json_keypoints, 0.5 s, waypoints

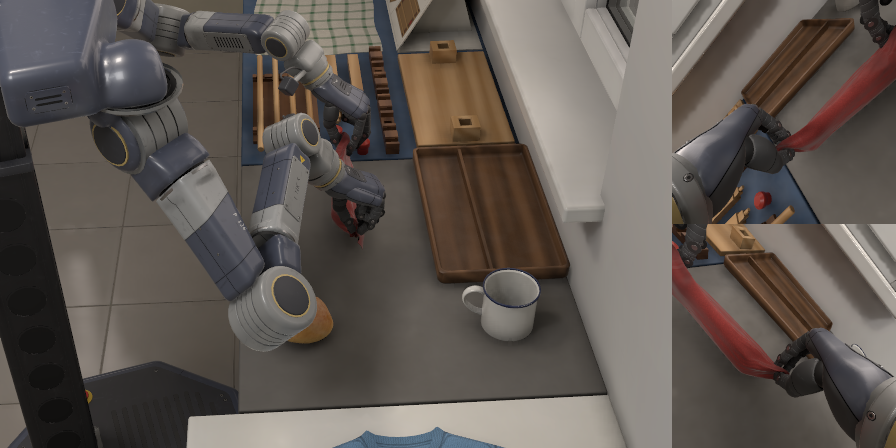R 424 -136 68, 0 0 -100, 100 -1 0, 0, tips 17 38 123, 24 53 126, 6 50 124, -10 43 56, -22 42 51. L 486 87 69, -1 0 -100, -86 51 1, 0, tips 17 -37 123, 23 -52 126, 7 -51 125, -10 -43 56, -22 -42 51. Base. Camera -55 -1379 1155, 26 73 -63, 94 -34 0
{"right": {"points": [424.7, -135.7, 188.4, 414.2, -135.5, 68.4, 434.2, -135.7, 68.3], "thumb": [16.6, 38.1, 123.4], "index": [24.1, 52.5, 125.5], "middle": [6.4, 50.2, 124.1], "ring": [-10.1, 43.4, 55.8], "little": [-21.6, 41.5, 50.7]}, "left": {"points": [487.1, 86.3, 188.6, 477.7, 91.9, 68.7, 494.8, 81.6, 68.5], "thumb": [16.8, -37.5, 123.5], "index": [23.5, -52.2, 125.8], "middle": [6.9, -50.7, 124.8], "ring": [-10.0, -42.9, 55.9], "little": [-21.9, -41.6, 50.7]}, "base": [0.0, 0.0, 0.000]}

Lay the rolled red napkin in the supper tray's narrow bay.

{"right": {"points": [508.5, -179.4, 198.7, 498.3, -179.3, 78.7, 518.3, -179.8, 78.7], "thumb": [17.3, 53.4, 117.3], "index": [21.6, 43.1, 121.5], "middle": [5.4, 43.0, 121.2], "ring": [-10.2, 43.7, 55.6], "little": [-21.2, 41.5, 50.7]}, "left": {"points": [571.0, 43.3, 198.8, 562.4, 48.9, 78.8, 579.5, 38.4, 78.8], "thumb": [16.6, -53.8, 117.3], "index": [21.6, -42.8, 122.1], "middle": [5.7, -42.8, 120.7], "ring": [-10.2, -43.1, 55.9], "little": [-21.4, -41.3, 50.8]}}
